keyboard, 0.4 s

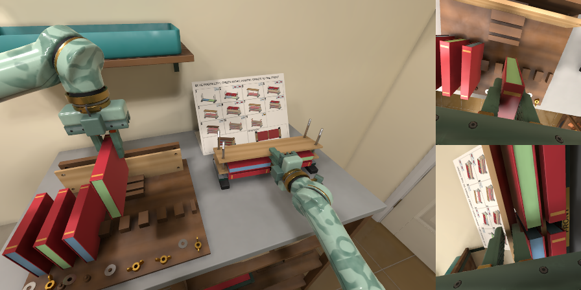R 186 405 487, -22 9 97, 2 100 -8, 14. L -247 280 338, -1 100 -1, 96 1 28, 22. Base. Head 18 37. Camera 513, 0 60 80, 100 0 0

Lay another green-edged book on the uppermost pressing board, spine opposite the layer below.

R> d7 r3 s30 x1 L> x22
